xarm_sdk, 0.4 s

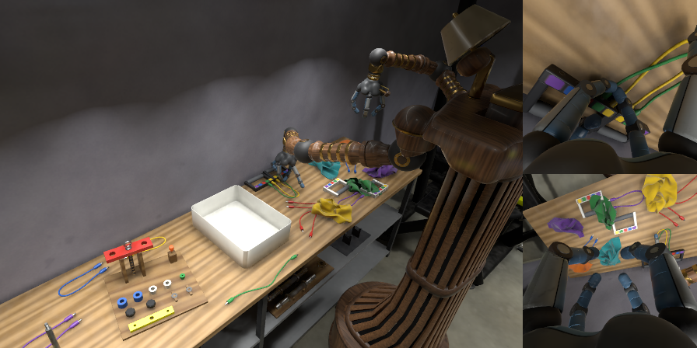R 561 -132 483, 5 -6 -100, 79 61 1, 60, tips 0 -40 179, 40 0 179, 0 39 179, -39 0 179. L 822 156 20, -3 13 -99, -99 -16 1, 163, tips 0 149 154, 8 12 176, 0 -34 132, -8 12 176. Base. Camera -480 1331 1170, 66 -52 -54, -59 -81 5
right.set_servo_cartesian([561.0, -132.4, 483.4, 179.6, 4.4, 127.7])
right.set_gripper_position(260)
right.move_thumb(0.0, -39.9, 178.8)
right.move_index(39.7, 0.2, 178.6)
right.move_middle(-0.2, 39.4, 178.7)
right.move_ring(-39.4, 0.3, 178.9)
left.set_servo_cartesian([822.5, 156.4, 20.1, 179.3, 7.5, -81.0])
left.set_gripper_position(711)
left.move_thumb(0.0, 148.8, 154.5)
left.move_index(7.5, 12.2, 176.2)
left.move_middle(0.1, -34.2, 132.3)
left.move_ring(-7.7, 12.4, 176.4)
base.move(0.0, 0.0, 0.0)

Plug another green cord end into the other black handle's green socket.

right.set_servo_cartesian([561.7, -131.7, 483.2, 179.6, 4.4, 127.7])
right.set_gripper_position(261)
right.move_thumb(0.0, -40.4, 178.5)
right.move_index(39.6, 0.2, 178.6)
right.move_middle(-0.3, 39.1, 177.9)
right.move_ring(-39.7, 0.3, 179.0)
left.set_servo_cartesian([814.4, 156.9, 18.1, 180.2, 7.3, -80.8])
left.set_gripper_position(712)
left.move_thumb(0.0, 148.9, 154.4)
left.move_index(-5.5, -0.7, 168.7)
left.move_middle(0.1, -34.3, 132.2)
left.move_ring(4.9, -0.7, 169.6)
base.move(0.2, 0.0, 0.0)
